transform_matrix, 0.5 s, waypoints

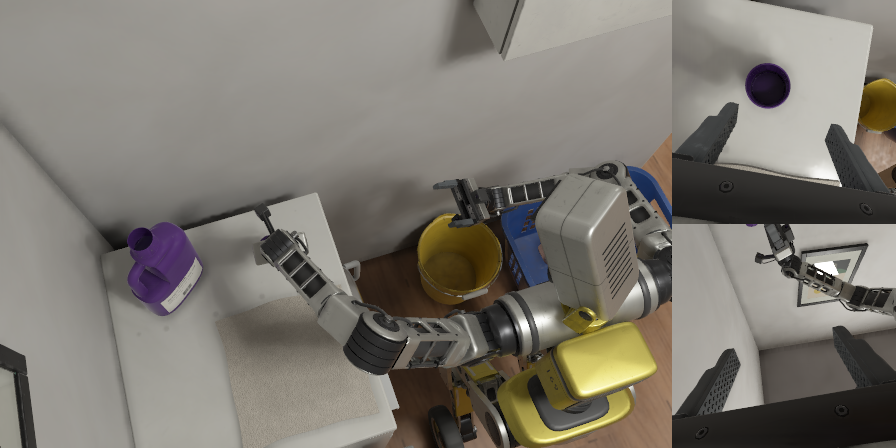R 398 117 42, -12 79 60, -99 -3 -16, 89. L 385 528 110, 38 -2 -93, -7 -100 0, 84. Camera -172 550 1475, 39 -11 -92, -30 -95 -2
right matrix: 0.112 -0.986 -0.124 0.398 0.614 -0.030 0.789 0.117 -0.782 -0.164 0.602 0.042; gripper: 0.089
left matrix: 0.923 -0.070 0.379 0.385 -0.066 -0.998 -0.023 0.528 0.380 -0.004 -0.925 0.110; gripper: 0.084

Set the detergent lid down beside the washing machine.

right matrix: 0.111 -0.986 -0.123 0.398 0.613 -0.030 0.789 0.118 -0.782 -0.163 0.601 0.041
left matrix: 0.924 -0.071 0.376 0.382 -0.066 -0.997 -0.025 0.524 0.377 -0.002 -0.926 0.116
